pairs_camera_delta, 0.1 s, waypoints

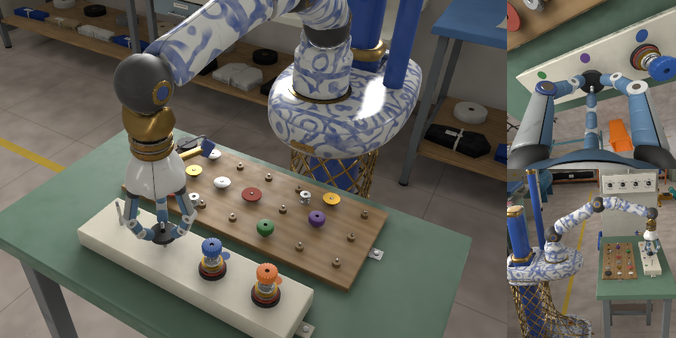R -145 89 749, -3 78 62, 14 62 -77, 28, tips 0 -20 147, 20 12 147, -20 11 147. Base. Camera 1498, 2 -79 -62

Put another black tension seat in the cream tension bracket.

position x=+0 y=+19 z=+16 rotation rx=-0.1 ry=+0.1 rz=+0.3 grip=-14 thumb thumb_x=+0 thumb_y=+15 thumb_z=-8 index index_x=-20 index_y=-12 index_z=-10 middle middle_x=+21 middle_y=-12 middle_z=-11 | base forward=+0 left=+0 turn_left=+0.0
